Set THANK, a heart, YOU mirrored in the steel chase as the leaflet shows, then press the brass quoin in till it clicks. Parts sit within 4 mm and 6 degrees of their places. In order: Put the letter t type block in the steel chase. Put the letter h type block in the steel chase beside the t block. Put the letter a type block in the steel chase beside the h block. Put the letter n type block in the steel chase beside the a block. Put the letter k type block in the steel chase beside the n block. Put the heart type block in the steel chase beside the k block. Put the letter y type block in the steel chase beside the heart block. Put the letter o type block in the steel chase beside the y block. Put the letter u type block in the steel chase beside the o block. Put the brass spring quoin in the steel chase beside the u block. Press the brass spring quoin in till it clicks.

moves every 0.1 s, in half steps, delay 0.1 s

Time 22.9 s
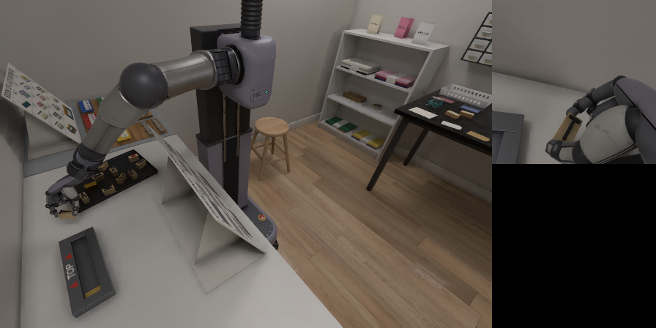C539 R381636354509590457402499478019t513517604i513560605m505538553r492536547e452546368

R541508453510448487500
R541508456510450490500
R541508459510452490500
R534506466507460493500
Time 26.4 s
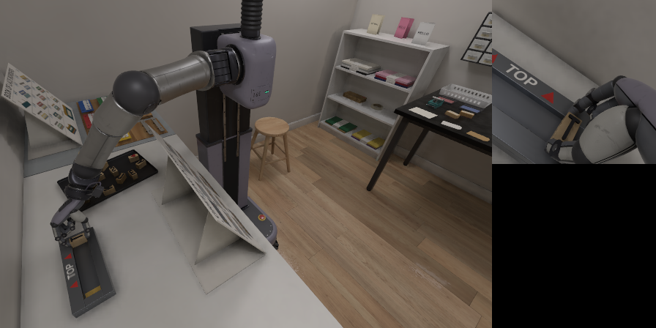C539 R392646341525592469423500436020t514516604i513561606m505538553r492536547e446551370

R501486501t499496500i500504500
R501474501t499494500i500506500m500500502r500499502
R501456501500502500500t500496500m500499505r500499504
R500444506500506500500t500498500m500499506r500499505
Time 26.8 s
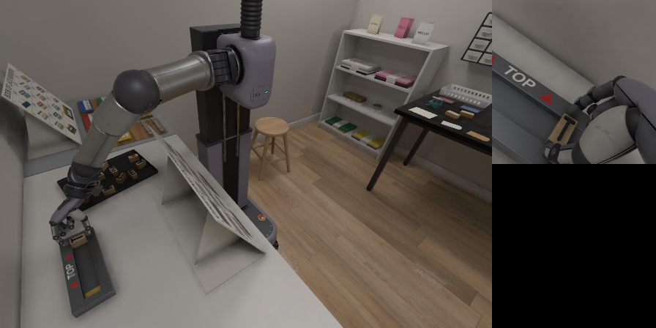C539 R392644341525592469423500436028t513512604i513567606m505537554r492535548e447551370

R493450516500514500500m500499506r500499505
R488462527500524500500m500500504r500499504
R479478538500536500500m500500503r500500503
R472490548500544500500r500500502
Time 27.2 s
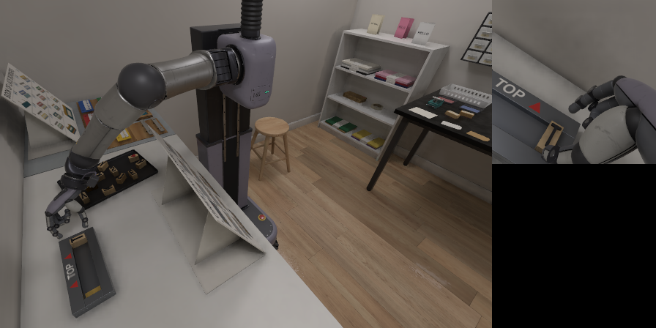C539 R391637344523592468419500442029t513510604i513568605m505536561r492534554e451547368

R471496555500550500500
R470498557500552500500
R470498560500554500500
R470498560500554500500
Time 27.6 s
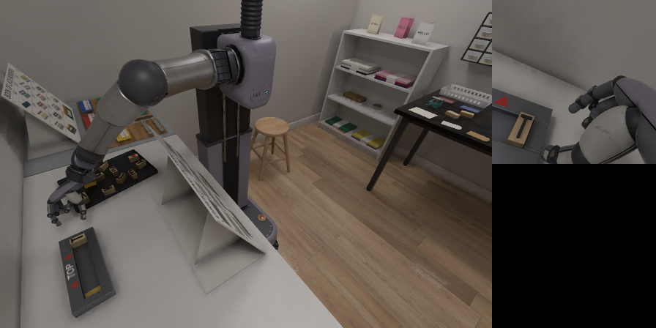C539 R386636351514592463407500464029t513510604i513568605m505536562r492534555e452545368

R470498563500554500500
R470498563499552499500e500502500
R470498563499552499500
R470498565497554500500
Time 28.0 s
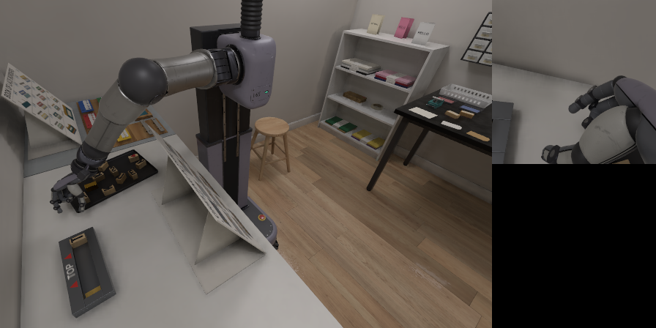C539 R380636360504592460400501492029t513510604i513568605m505536562r492534555e452544368

R470498565497554500500
R471498567497554500500
R470498568497552500500
R471498570497552503500
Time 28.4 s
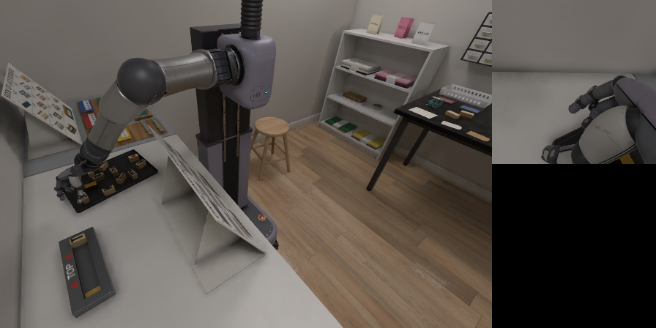C539 R375636370493591459402501520029t513510604i513568605m505536562r492534555e451545369

R471498572497552503500
R473500574497554503500
R471498575497554503500
R471498575497554503500
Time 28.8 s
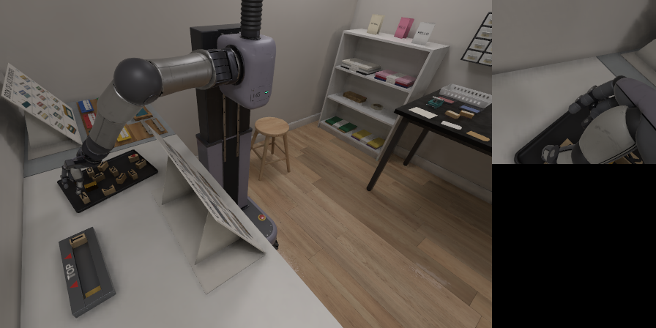C539 R370636381481590461411501546029t513510604i513568605m505536562r492534555e449545370

R471498578497554503500
R471500578497554503500
R471506578497552503500
R473510577500552503500
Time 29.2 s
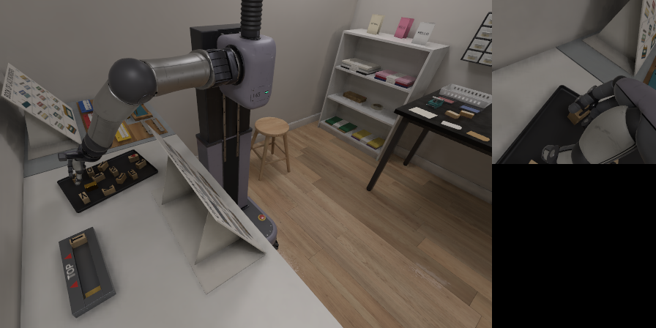C539 R365637393469589467427501569029t513510604i513568605m505536562r492534555e446546371

R475512574500548503500
R477512567500544503500
R484510554500536503500
R488506541500526503500
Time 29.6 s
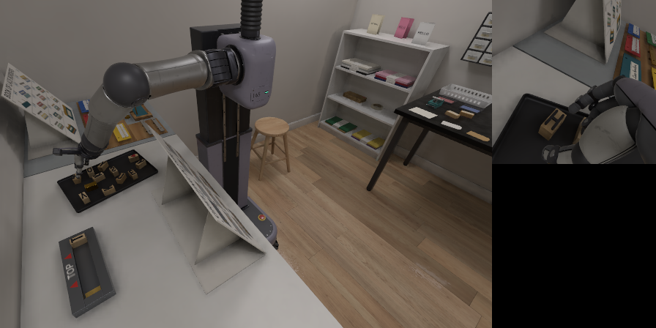C539 R361639404461589475447500585029t513510604i513568605m505536562r492534555e441549373

R493502524499516501500
hold
hold
hold
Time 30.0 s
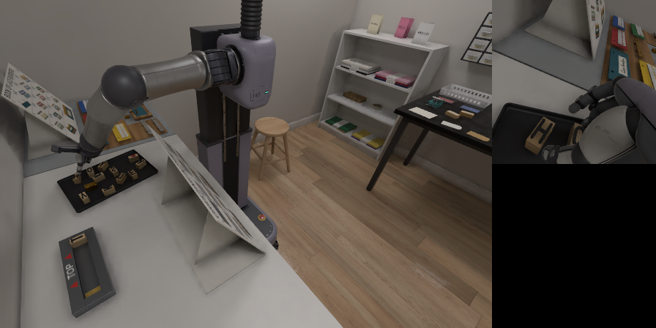C539 R359639408458588479455500589029t513510604i513568605m505536562r492534555e439550375

hold
R490514493
R477528486501500501500
R472538486
R477540489
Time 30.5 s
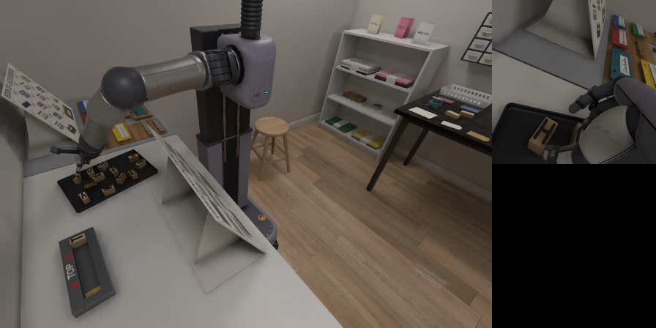C539 R358641408458588479455500589029t513510604i513568605m505536562r492534555e438552375

R487534493
R496526499t500504500i500496500
R500516500t500512500i500488500
Rt499509500i499491500
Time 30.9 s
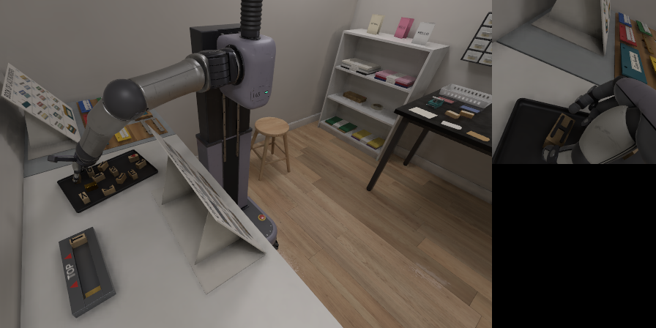C539 R355647406458588479455499589028t513511604i513568606m505536562r492534555e437559376

Rt500505499i500496499
R503502500t500509498i501493498m500500498r500500498
Rt501513497i502488497m500500497
Rr500500497
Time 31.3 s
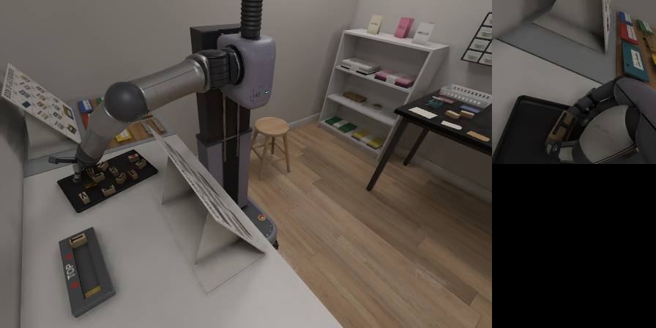C539 R355648406458588479455500589019t513517604i513562605m505536562r492534555e436560376

Ri501488498m500500497
Rt500512498r500500498
R500496500m500500497r500500498
R500484500r500500498
R501468499
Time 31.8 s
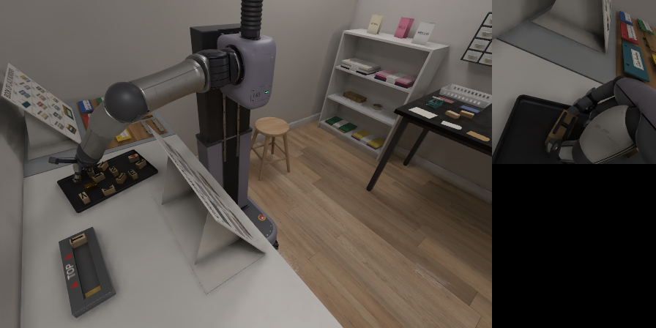C539 R355648406458588479455500589018t513518604i513561605m505536557r492534551e436560376

R503450497500498500500m500500498r500500498
R506438494500494503500
R508438483501486504500
R512446470501476507500m500501498r500501499
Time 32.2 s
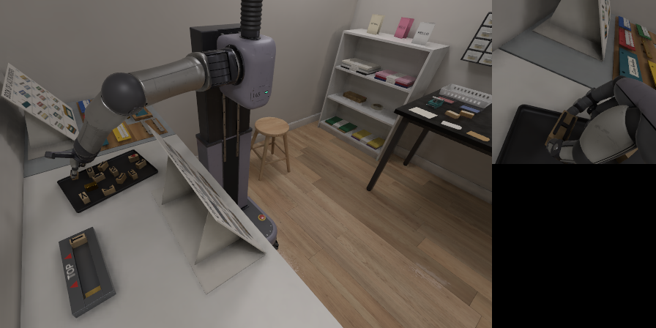C539 R355641405458588479454499589018t513518604i513561605m505536555r492534549e437555376

R516462452503466508500
R522478440504456510500
R523488433506452511500r500501499e555522467
R528496429504448513500
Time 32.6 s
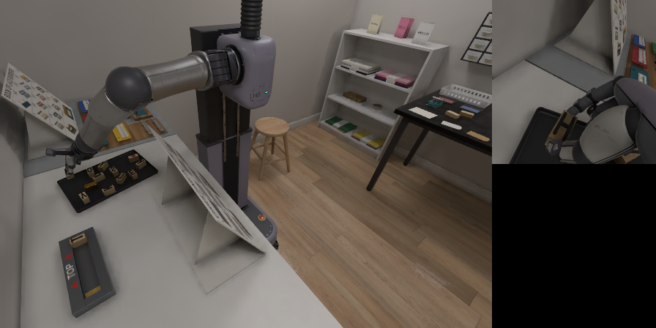C539 R357636398458587473439496579019t513518604i513561605m505537553r492535548e442550373

R527498426502448510500
R529498428497448509500
R529498430494448506500
R528498432492446506500
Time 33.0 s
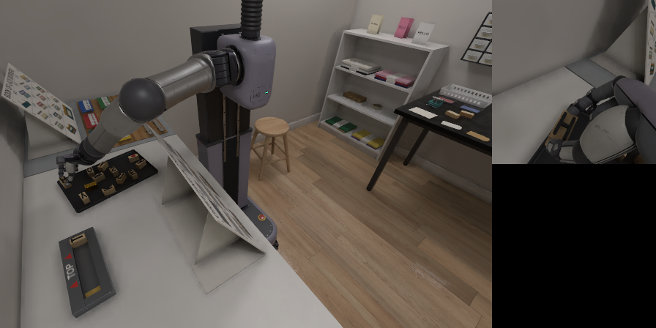C539 R361635387463585463420491560019t513518604i513561605m505537553r492536547e449554368

R529498433489446503500
R530498435487448499500
R532498433487448496500
R533498435489448494500e492502503
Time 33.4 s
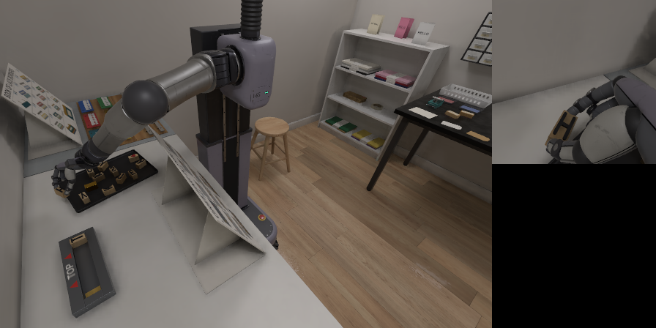C539 R365635376474582449407493536019t513518604i513561605m505537553r492536547e451555368

R535498436490448493500
R537498436491448492500
R542500434496448490500
R543500433498448490500
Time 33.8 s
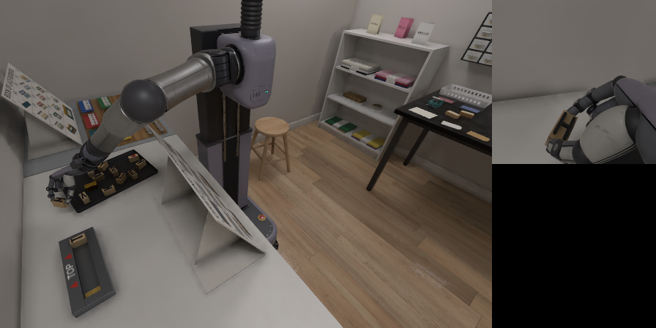C539 R371635366492580440401497510019t513518604i513561605m505537553r492536547e450555368

R547498432504446490500
R550498432508446491500
R553498432513448493500
R554500433514448494500
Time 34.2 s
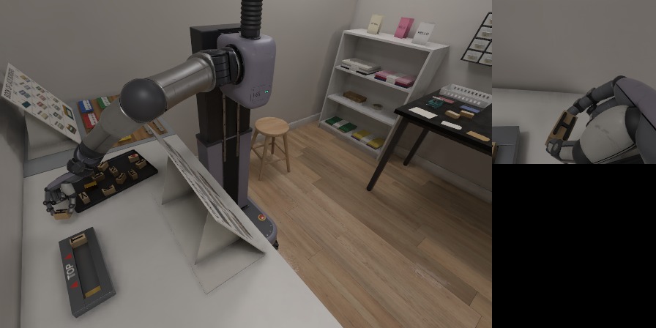C539 R378635355513581443402503482019t513518604i513561605m505537553r492536547e450555368

R556502434517450497500
R557506436517450497500
R557508439516452498500
R555510444516454498500e523514491
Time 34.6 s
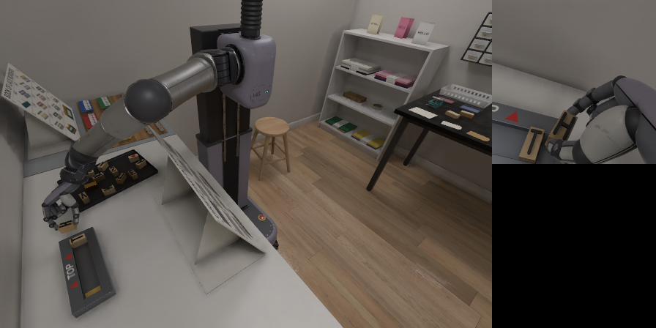C539 R387636346528585455410507457019t513518604i513561605m505537553r492536547e453554367

R546508453513462498500e517512494
R536508463510470498500
R524512476
R514518489503490500500
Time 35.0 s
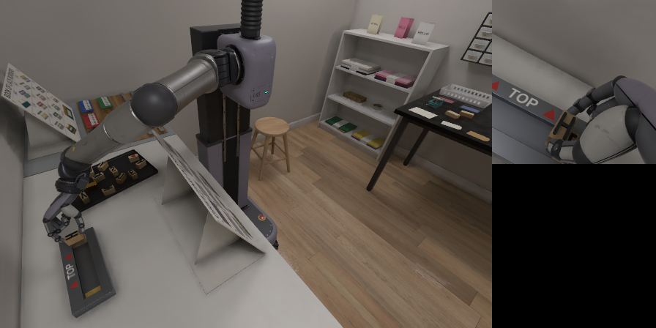C539 R394638339536587468420511441019t513518604i513561605m505537553r492536547e456556366

R506516497
hold
hold
hold
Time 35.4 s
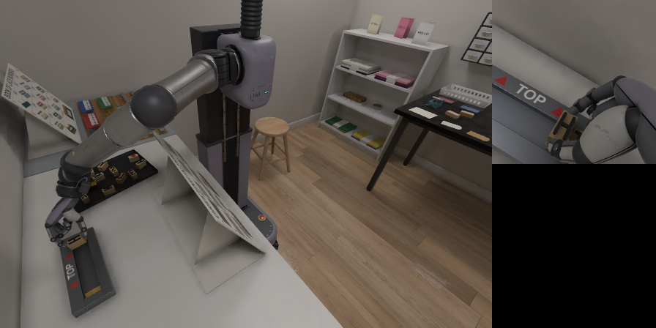C539 R395640338537588469422512439019t513518604i513561605m505537553r492536547e455557366

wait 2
R501502501
R501506501499502499500
R501512501
R501514501
